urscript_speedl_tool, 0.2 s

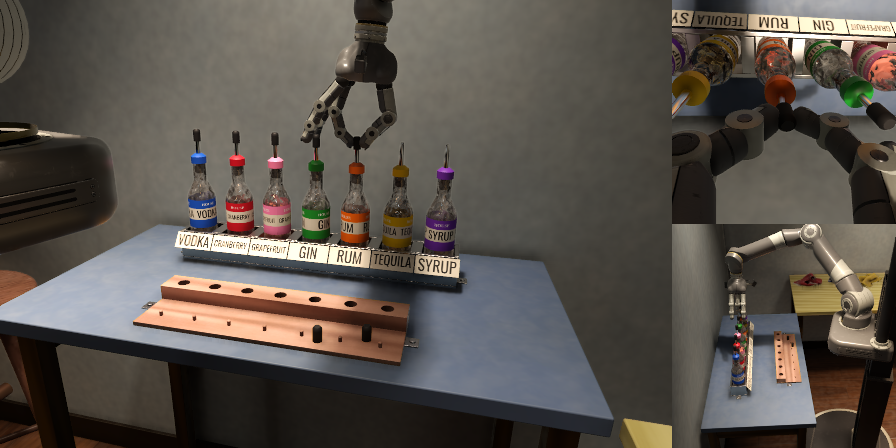R 45 126 919, -9 100 3, -97 -9 23, 6, tips 0 -14 173, 30 95 176, 0 15 177, -30 95 176. Camera 406, 0 31 95, 100 -1 0

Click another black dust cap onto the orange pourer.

speedl(in_tool([-0.002, 0.000, 0.004, 0.00, 0.00, 0.00]), a=5)
rq_move(255)
set_thumb([0.000, 0.000, 0.000])
set_index([0.000, 0.000, 0.000])
set_middle([0.000, 0.000, 0.000])
set_ring([0.000, 0.000, 0.000])
